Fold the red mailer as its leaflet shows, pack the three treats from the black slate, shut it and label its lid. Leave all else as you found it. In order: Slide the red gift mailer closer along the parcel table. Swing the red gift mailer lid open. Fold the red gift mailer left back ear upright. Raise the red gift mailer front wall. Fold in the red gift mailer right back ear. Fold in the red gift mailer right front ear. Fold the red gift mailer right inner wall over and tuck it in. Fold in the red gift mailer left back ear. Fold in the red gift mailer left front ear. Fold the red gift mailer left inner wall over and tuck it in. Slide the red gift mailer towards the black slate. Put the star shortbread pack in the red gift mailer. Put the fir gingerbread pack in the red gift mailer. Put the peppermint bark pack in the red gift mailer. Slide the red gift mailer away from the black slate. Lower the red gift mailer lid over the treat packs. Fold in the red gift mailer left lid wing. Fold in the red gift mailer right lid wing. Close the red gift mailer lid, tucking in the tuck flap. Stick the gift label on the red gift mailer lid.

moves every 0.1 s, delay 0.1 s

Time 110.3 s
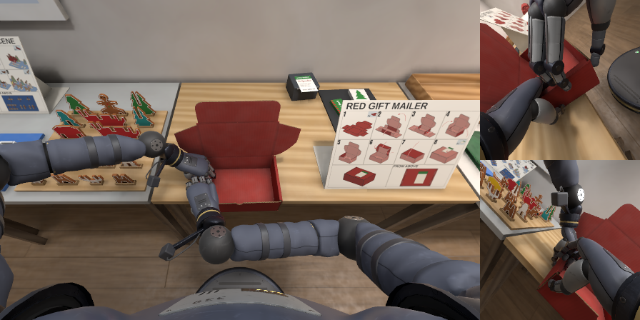C556 R471643312484590540466457584053t515512625i521580625m505580625r487580622l473583609e568621278 L469658333500600500400500500003t516453620i521435624m504435624r488435621l473434609e390574292 E500556

R502503501
R502506501t500503500m499499501
R502508501 Li499523491r501505499l500500499
R502511501m498499501 L501498499
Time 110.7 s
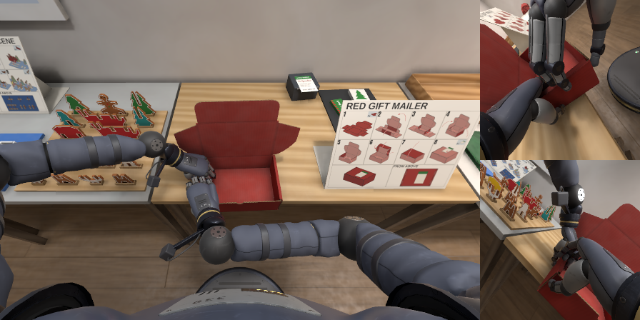C556 R471644312483590541466456583053t515512624i521580625m504581625r487580622l473583609e568622278 L469658333500600500400500501003t516453621i521435624m504435624r488435621l472436609e390574292 E500556

R502513501
R502513502 Li500523491m501511496r500505498l500502500
Rt500502501
Rm500496503
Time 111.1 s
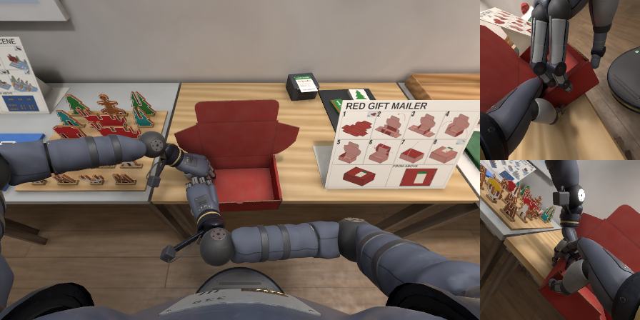C556 R470644312483589542467454582053t515514624i521580625m503583624r487580622l473583609e568622277 L469658333500600500400500501003t515454621i519436624m504436624r488436621l472436609e390574293 E500556

hold
Rm500495503 Lt503478489i501518494m500508497r500504499
Lt501492497i501506498m500503499r500501500
Rm500495502 Lt500501500i500499500m500499500r500499500l500499500
Rm500494502 Lt500501500i499498500m500498500r500498500l500497500
Lt500502500i499497500m500497500r500496500l500496500
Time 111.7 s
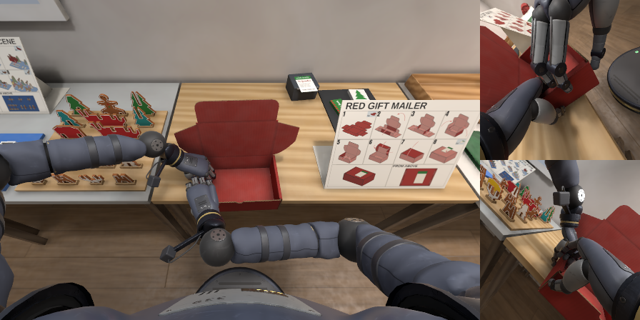C556 R470644312483589543467454582053t515514625i521580625m504582625r487580622l473583609e568622277 L469658333500600500400500501007t514456622i519434625m504435625r487435621l472436609e390574293 E500556

Rt499502499m500493502 Lt501502500i500497500m500496500r500496500l500496500
Rt499501499 Lt501502499r500498500l500497500
Lt500503500i500499500m501500500r500501500
Rm500492501 Lt500510501i501501500m500503500l500499500
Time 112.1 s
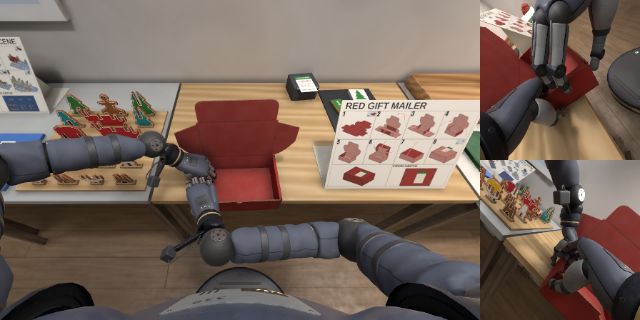C556 R470644313483589543467454582053t515514624i521580625m504582626r487580622l473583609e568622278 L469658333500600500400500501013t515459622i518431625m504431625r487432621l472432609e390574293 E500556

Lt500512502i502502500m500502500l500499500
Rm501491501 Lt500510502r500500501
Lt500506502i501501501m500500501
Lt500503501
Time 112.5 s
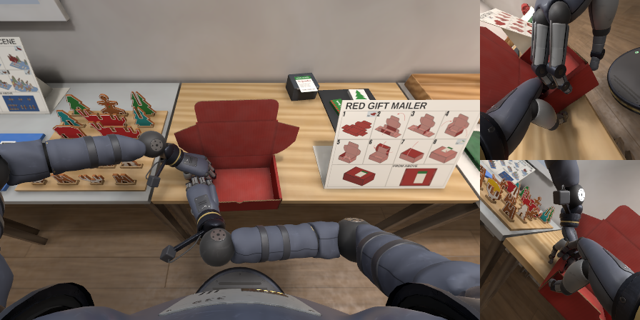C556 R470644313483589543467453582053t515513624i521580625m504582626r487580622l473583609e568622278 L469658333500600500400500501023t515471624i520433625m504433625r487433621l472431609e390574293 E500556

hold
Rm500490500
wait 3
Rm500490500
Rm500489500 L499501502
hold
Rt499502500
hold
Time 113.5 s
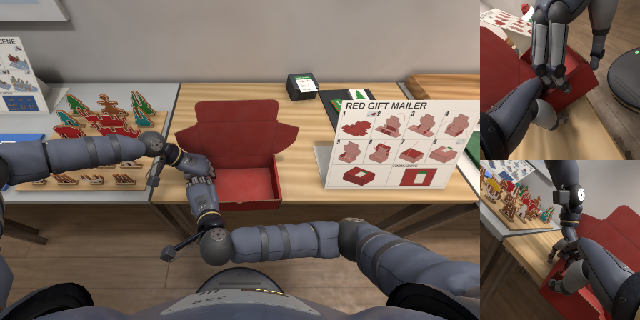C556 R470644313483589543467453582053t515513624i521580625m504582625r487580622l473583609e568622278 L469658333500600500400500501025t515473624i521433626m504433626r487433622l472431609e390574293 E500556

Rt500502501
Rm500488500 L500501502
L505501502500498500500i501501499
R502510501t499502500 L509501502500496500500
R503499499 L507501502
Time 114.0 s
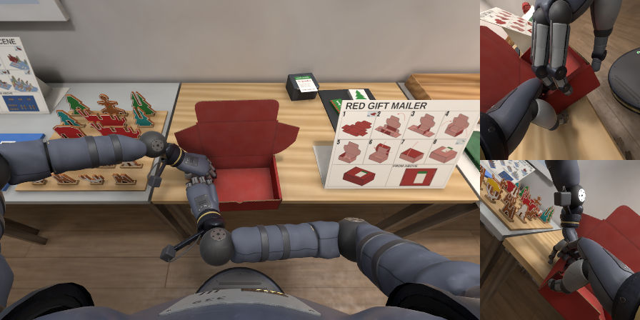C556 R470644313483589543467454582053t515513625i521580625m504582625r487580622l473583609e568622278 L470658333500600500400500499024t515473624i521434625m504433626r487433622l472431609e390574293 E500556

R506487496e501497505 Lt500501500i500499501
R520486494495499499500e517494505
R536493493495497498500m499501499e536492501
R545501494496497498500t500499499m500508500e547490496 L502499499500499500500
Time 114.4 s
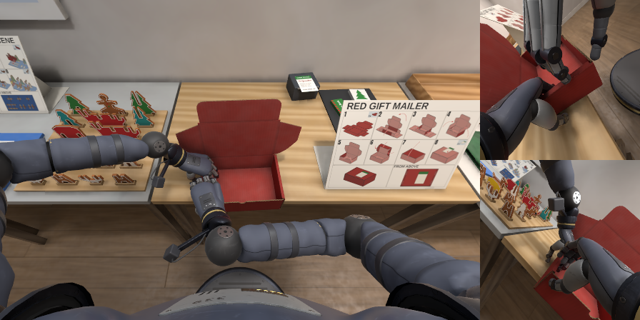C556 R477640310484591538465459584046t514515625i521580625m504570625r487580622l473583609e571621278 L472658333500600500400500497026t514473624i521433626m504433626r487433622l472431609e392573293 E500555

R546505497497498499500m500509500e549487493 Lr500499500
R542508501t501499500m500506500e546486491
R535511504499499500500e540486491
R523510508
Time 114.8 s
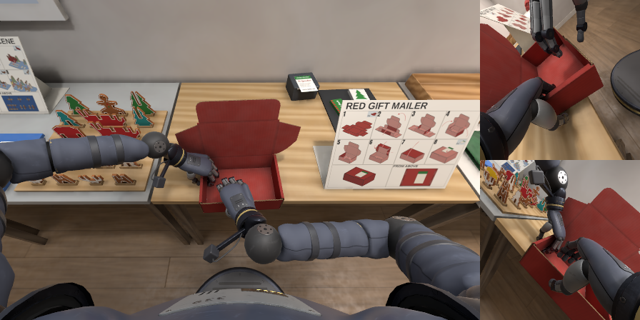C556 R495642309485592535462462585051t515514624i521580625m504580625r487580622l473583609e591616275 L472658333500600500400500496026t514473624i521433626m504433626r487432622l472431609e391573293 E500555

R513507511
R505503508
hold
hold
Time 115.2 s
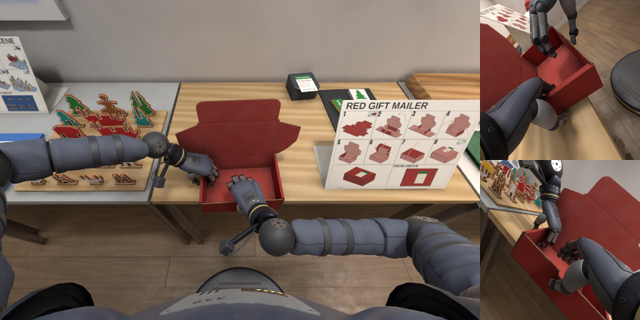C556 R500645313484593534462462584052t515514625i521580625m504580625r487580622l473583609e599612274 L472658333500600500400500496026t514473624i521433626m504433626r487432622l472431609e391573293 E500556

hold
L500500500
hold
R501501499 L500500499
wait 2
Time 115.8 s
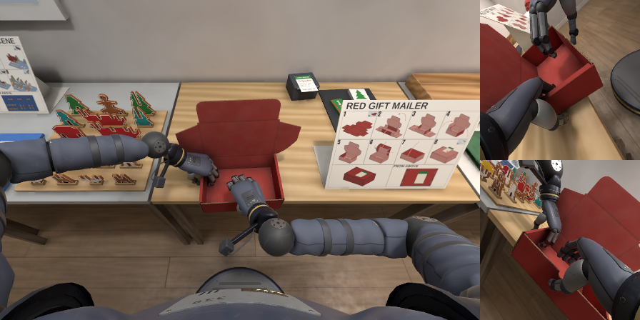C556 R500645312484593534462462584052t515514625i521580625m504580625r487580622l473583609e599612274 L472658333500600500400500496026t514473624i521433626m504433626r487432622l472431609e391573293 E500556

hold
Re499494509
R499500500e498485523
Re497477532
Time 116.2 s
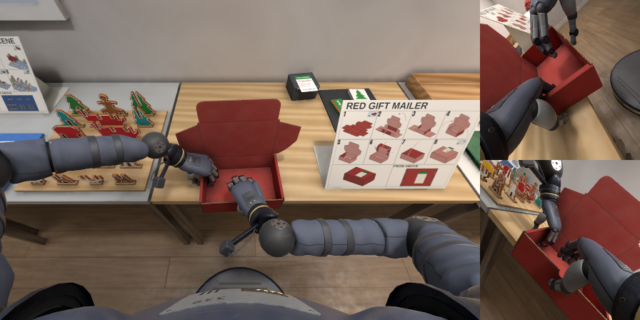C556 R500645312484593534462462584052t515514625i521580625m504580625r487580622l473583609e599611275 L472658332500600500400500496026t514473624i521433626m504433626r487432622l472431609e391573293 E500556

Re495474535
Re492472534
Re490471533
Re487470532
